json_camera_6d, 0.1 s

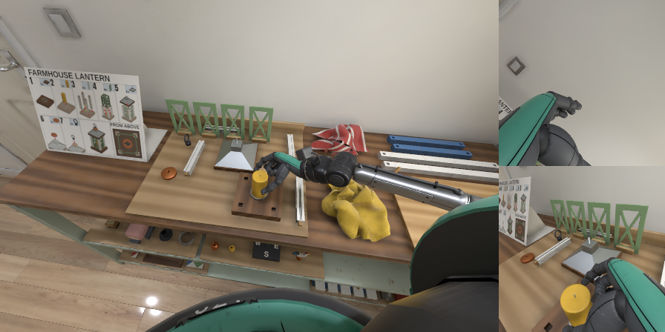R 34 38 576, -68 58 44, -23 -74 63, 44, tips 16 7 125, 16 87 125, 6 44 71, -10 40 61, -22 39 56. L -400 -234 165, 89 -36 29, 46 73 -50, 96, tips 15 12 123, 21 -106 124, 4 -106 125, -13 -107 122, -28 -104 102. Base. Head -15 49. Camera 578, 1 -64 -77
{"right": {"position": [0.034, 0.038, 0.576], "rotation": [-0.693, -0.329, -0.642, -0.230, -0.743, 0.629], "gripper": 0.044, "thumb": [0.016, 0.007, 0.125], "index": [0.016, 0.087, 0.125], "middle": [0.006, 0.044, 0.071], "ring": [-0.010, 0.040, 0.061], "little": [-0.022, 0.039, 0.056]}, "left": {"position": [-0.400, -0.234, 0.165], "rotation": [0.029, -0.574, -0.818, 0.461, 0.734, -0.499], "gripper": 0.096, "thumb": [0.015, 0.012, 0.123], "index": [0.021, -0.106, 0.124], "middle": [0.004, -0.106, 0.125], "ring": [-0.013, -0.107, 0.122], "little": [-0.028, -0.104, 0.102]}, "base": [0.000, 0.000, 0.000], "head": [-0.255, 0.850]}

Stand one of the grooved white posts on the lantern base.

{"right": {"position": [0.035, 0.036, 0.574], "rotation": [-0.693, -0.329, -0.642, -0.230, -0.743, 0.629], "gripper": 0.044, "thumb": [0.015, 0.006, 0.125], "index": [0.016, 0.087, 0.125], "middle": [0.006, 0.044, 0.074], "ring": [-0.010, 0.040, 0.063], "little": [-0.022, 0.040, 0.059]}, "left": {"position": [-0.400, -0.234, 0.165], "rotation": [0.029, -0.574, -0.818, 0.461, 0.734, -0.499], "gripper": 0.096, "thumb": [0.015, 0.012, 0.123], "index": [0.021, -0.106, 0.124], "middle": [0.004, -0.106, 0.125], "ring": [-0.013, -0.107, 0.122], "little": [-0.028, -0.104, 0.102]}, "base": [0.000, 0.000, 0.000], "head": [-0.255, 0.849]}
